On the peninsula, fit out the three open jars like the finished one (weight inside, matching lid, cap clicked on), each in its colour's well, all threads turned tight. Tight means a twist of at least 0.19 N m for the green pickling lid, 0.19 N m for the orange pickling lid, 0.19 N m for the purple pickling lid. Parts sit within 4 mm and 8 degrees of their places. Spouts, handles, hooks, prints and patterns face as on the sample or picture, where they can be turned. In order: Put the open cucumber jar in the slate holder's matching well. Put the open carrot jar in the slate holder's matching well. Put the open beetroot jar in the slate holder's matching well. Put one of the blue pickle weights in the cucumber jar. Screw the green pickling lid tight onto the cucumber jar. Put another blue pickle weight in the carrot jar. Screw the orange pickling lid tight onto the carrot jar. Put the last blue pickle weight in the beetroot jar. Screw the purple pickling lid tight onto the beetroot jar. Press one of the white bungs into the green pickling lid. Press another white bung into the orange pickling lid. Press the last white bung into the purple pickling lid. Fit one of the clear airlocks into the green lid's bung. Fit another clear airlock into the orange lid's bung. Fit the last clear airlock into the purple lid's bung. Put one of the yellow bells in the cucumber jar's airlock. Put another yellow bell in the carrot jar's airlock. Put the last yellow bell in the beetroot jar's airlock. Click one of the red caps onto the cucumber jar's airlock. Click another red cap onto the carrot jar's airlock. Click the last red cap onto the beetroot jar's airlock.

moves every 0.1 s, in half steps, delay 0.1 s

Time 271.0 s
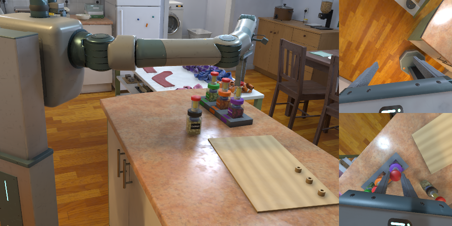C522 R584619635500600500451500413039e551564557 L359590695500600500591500459128e280507667

R499536498
R498534496
R496530497e500506500
R499530498
R499528498
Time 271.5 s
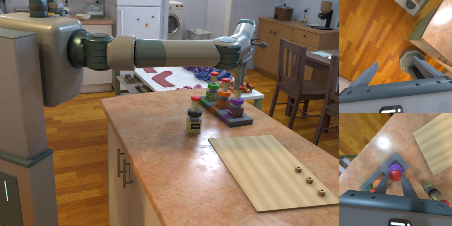C522 R584623635501600501451501413039e551566557 L358590695500600500591500459128e280507667

R500514500
R502500499499500503514
R501498497
hold
hold
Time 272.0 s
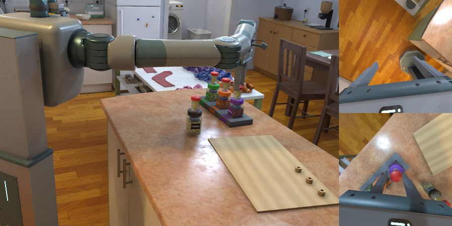C522 R585624635500600500451500413053e551566557 L359591696500600500591500459128e280507668

hold
R495492498
hold
hold
hold
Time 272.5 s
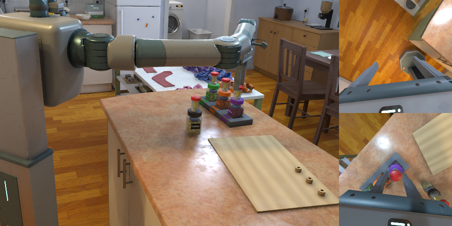C522 R584623635500600500451500413053e551566557 L359590695500600500591500459128e280507667

hold
hold
R496472497
R495446498500500500540
R485418492500500500540
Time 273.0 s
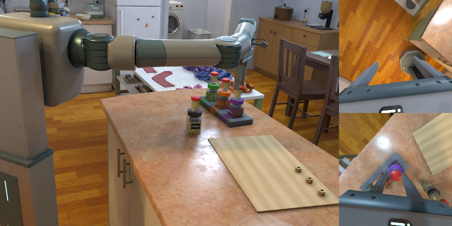C522 R584621635500600500451500413056e551565557 L359590695500600500591500459128e280507667

R473408483500500500540
R453410471500500500534
R436424459
R428446454
R432464457
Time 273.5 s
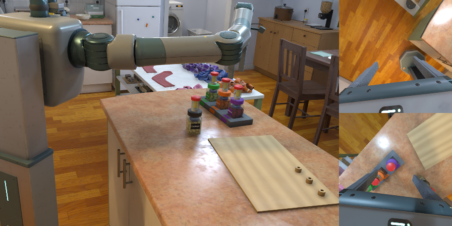C522 R577605630500600501451501413127e551561553 L359590695500600500591500459128e280507667

R450480470
R471490484
hold
hold
hold
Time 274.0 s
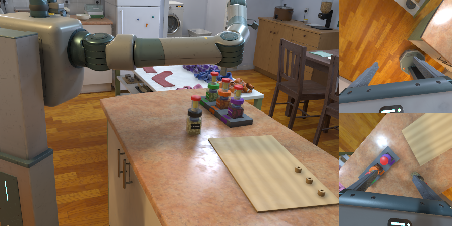C522 R569602626500600500451500413127e551560547 L359590695500600500591500459128e280507667

hold
hold
hold
hold
hold
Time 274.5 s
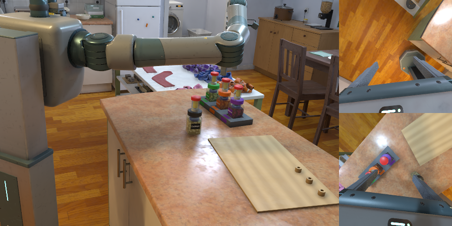C522 R569602626500600500451500413127e551560547 L359590695500600500591500459128e280507667

hold
hold
hold
hold
hold
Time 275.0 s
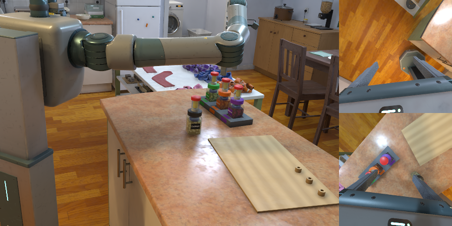C522 R569602626500600500451500413127e551560547 L359590695500600500591500459128e280507667

done
